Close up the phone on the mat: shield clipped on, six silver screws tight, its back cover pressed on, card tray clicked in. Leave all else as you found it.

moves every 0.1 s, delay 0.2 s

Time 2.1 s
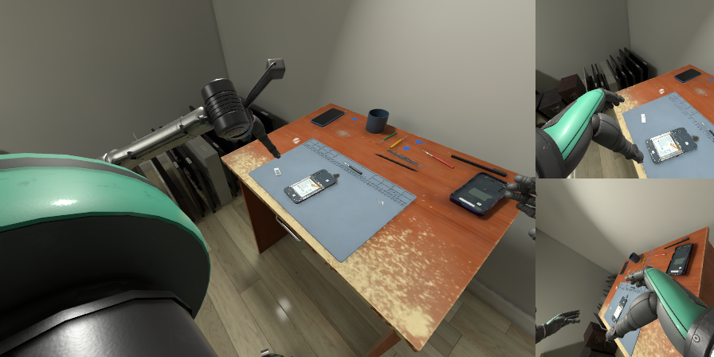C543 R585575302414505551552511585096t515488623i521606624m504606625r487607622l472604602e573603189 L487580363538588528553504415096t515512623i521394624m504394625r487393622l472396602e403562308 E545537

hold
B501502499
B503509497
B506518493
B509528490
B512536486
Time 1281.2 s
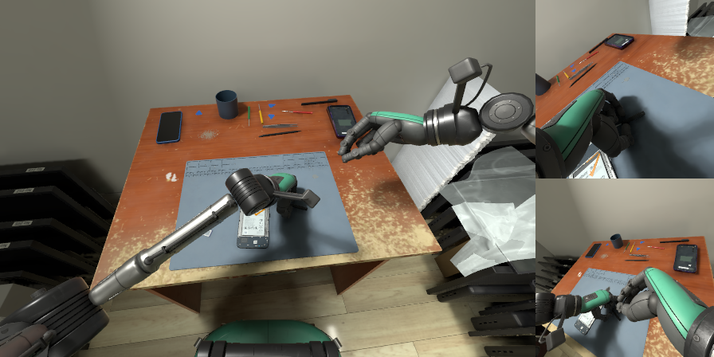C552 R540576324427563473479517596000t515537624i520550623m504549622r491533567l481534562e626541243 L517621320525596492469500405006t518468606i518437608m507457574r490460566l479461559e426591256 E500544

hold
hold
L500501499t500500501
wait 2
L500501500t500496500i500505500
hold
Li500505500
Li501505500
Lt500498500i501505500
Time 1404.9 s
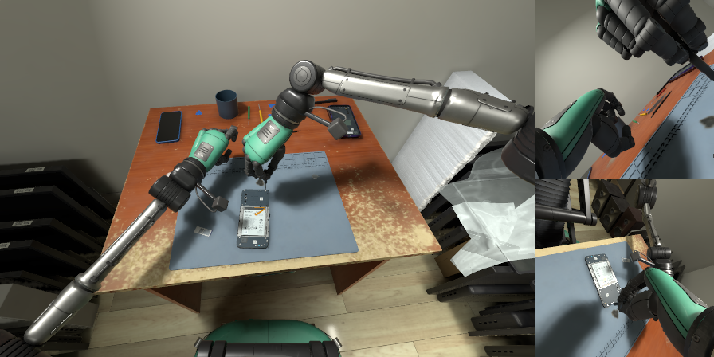C552 R502597328499600510430507429000t513538625i521548622m504554623r491533567l481534562e579537294 L478605358527564572461576448010t517471607i518435608m506457574r490460566l479460560e413591239 E500544

R502500502500462500500e468496507
R501501501
R501501501501496499500
R500501500501505499500
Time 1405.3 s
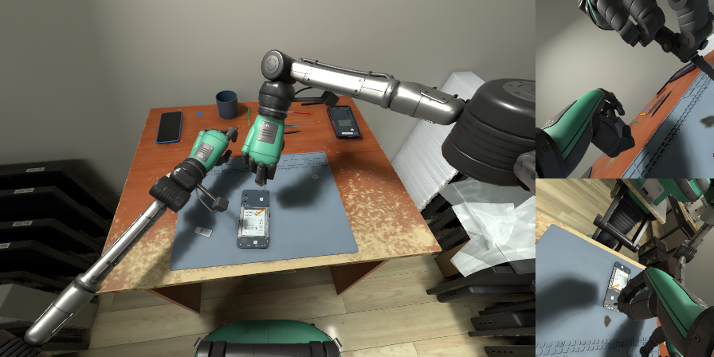C552 R502598329492599507486506401000t513538625i521548622m504554623r491533567l481534562e566537297 L478605358527564572461576448010t517471607i518435608m506457574r490460566l479460560e413591239 E500544

R500501499501506499500
R500501499500504499500
hold
hold
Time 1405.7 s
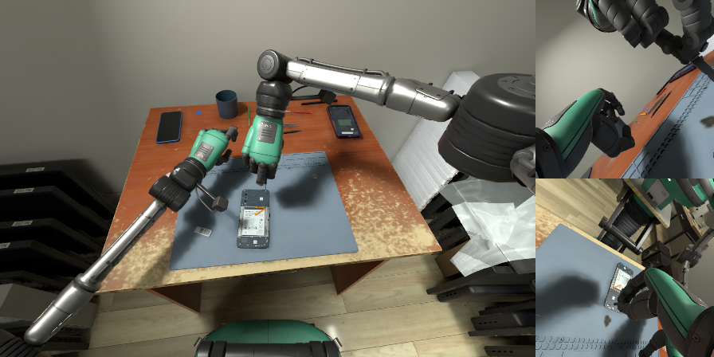C552 R502598329494599509481507402000t513538625i521548622m504554623r491533567l481534562e567537297 L478605358527564572461576448010t517471607i518435608m506457574r490460566l479460560e413591239 E500544

R500499500500501500500
R500499500500502500500
R500499500500504500500
hold
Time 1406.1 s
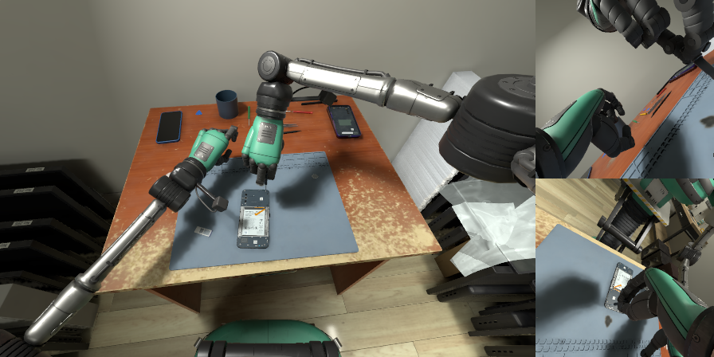C552 R502598329494599508479507402000t513538625i521548622m504554623r491533567l481534562e568537297 L478605358527564572461576448010t517471607i518435608m506457574r490460566l479460560e413591239 E500544

hold
hold
R500500500500502500500
R500500500500503500500
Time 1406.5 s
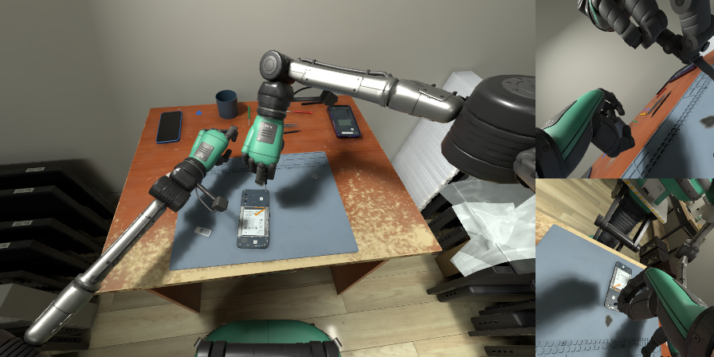C552 R502598329495599509476507403000t513538625i521548622m504554623r491533567l481534562e568537297 L478605358527564572461576448010t517471607i518435608m506457574r490460566l479460560e413591239 E500544

R500500500500503500500
hold
hold
R500500499500502500500
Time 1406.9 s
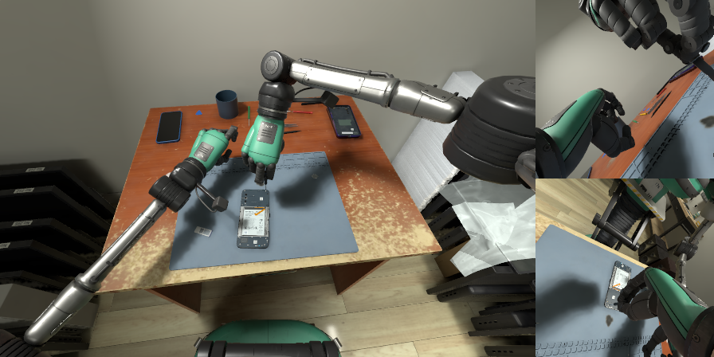C552 R502598329495599509473507404000t513538625i521548622m504554623r491533567l481534562e569537297 L478605358527564572461576448010t517471607i518435608m506457574r490460566l479460560e413591239 E500544

R500500499500503500500
R500499499500503500500
R500499500
hold
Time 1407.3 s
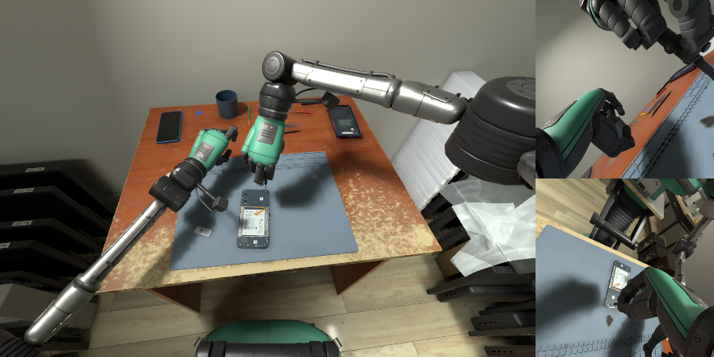C552 R502598329495599509470507405000t513538625i521548622m504554623r491533567l481534562e570537297 L478605358527564572461576448010t517471607i518435608m506457574r490460566l479460560e413591239 E500544

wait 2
R500500499500502500500
R500500499500503500500
R500500500500503500500
hold
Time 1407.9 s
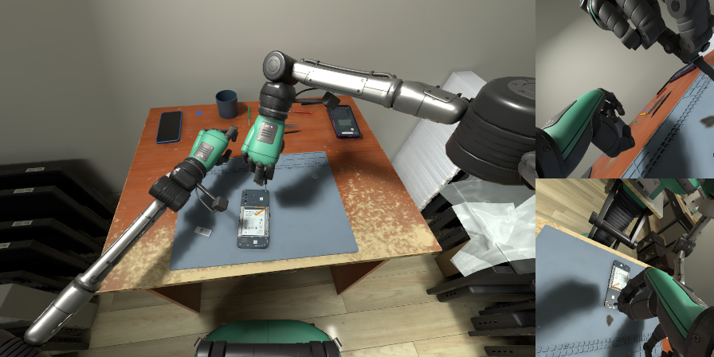C552 R502598329496600509468507405000t513538625i521548622m504554623r491533567l481534562e570537296 L478605358527564572461576448010t517471607i518435608m506457574r490460566l479460560e413591239 E500544

hold
hold
R500499499500502500500
R500499499500504500500
hold
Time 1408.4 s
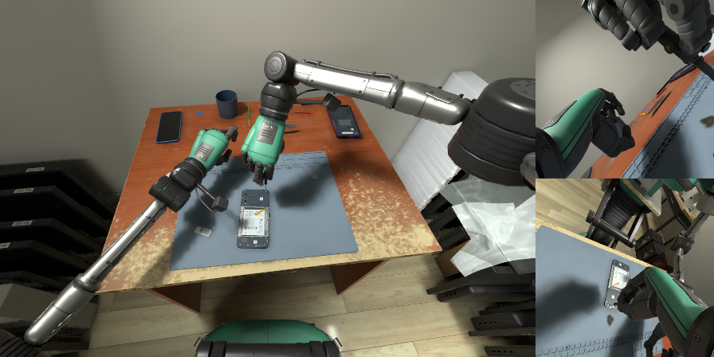C552 R502598329496600509466507406000t513538625i521548622m504554623r491533567l481534562e571537296 L478605358527564572461576448010t517471607i518435608m506457574r490460566l479460560e413591239 E500544

R500500500
hold
hold
hold
R500500500500502500500
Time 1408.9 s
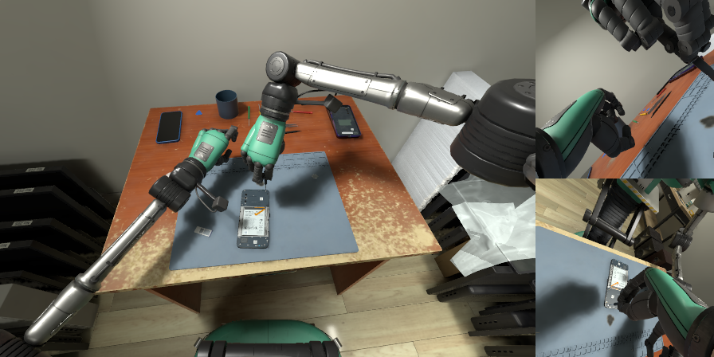C552 R502598329496600509463507407000t513538625i521548622m504554623r491533567l481534562e571538296 L478605358527564572461576448010t517471607i518435608m506457574r490460566l479460560e413591239 E500544

R500500500500504500500
hold
hold
R500499499500502500500
R500499499500503500500
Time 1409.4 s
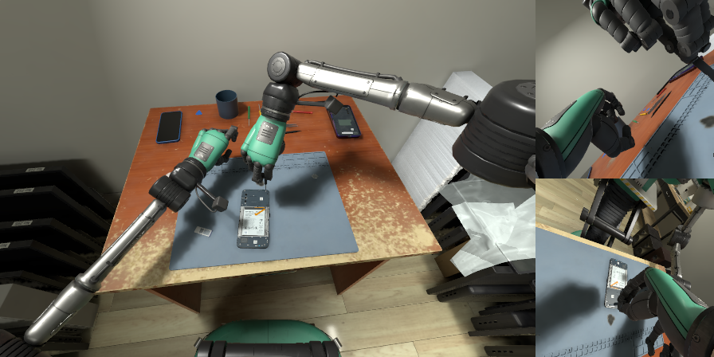C552 R502598329496600509460507409000t513538625i521548622m504554623r491533567l481534562e572538296 L478605358527564572461576448010t517471607i518435608m506457574r490460566l479460560e413591239 E500544

R500499500500503500500
R500500500
hold
hold
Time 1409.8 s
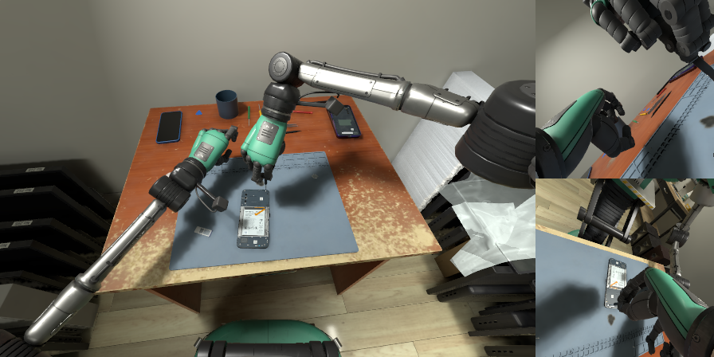C552 R502598329497600509457507410000t513538625i521548622m504554623r491533567l481534562e573538296 L478605358527564572461576448010t517471607i518435608m506457574r490460566l479460560e413591239 E500544

hold
R500499500500502500500
R500499500500503500500
R500500499500503500500
R500500499
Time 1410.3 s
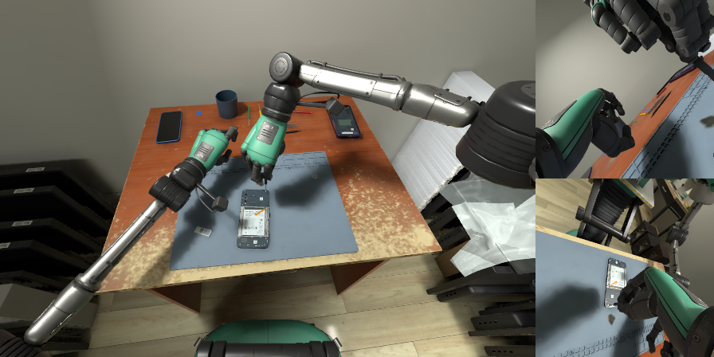C552 R502598329497600509455507411000t513538625i521548622m504554623r491533567l481534562e573538296 L478605358527564572461576448010t517471607i518435608m506457574r490460566l479460560e413591239 E500544

hold
hold
R500500500500502500500
R500500500500503500500
R500500500500503500500
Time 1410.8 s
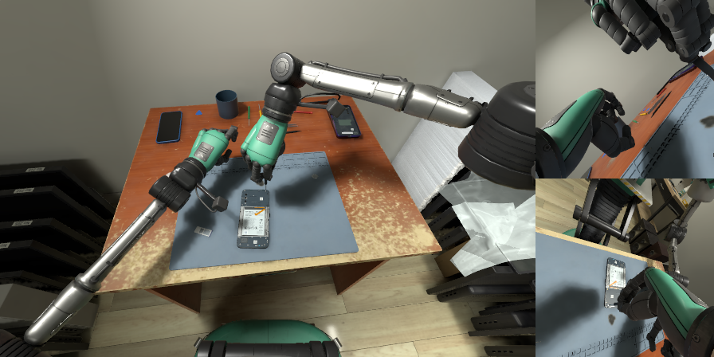C552 R502598329497600509453507412000t513538625i521548622m504554623r491533567l481534562e574538295 L478605358527564572461576448010t517471607i518435608m506457574r490460566l479460560e413591239 E500544

hold
hold
hold
hold
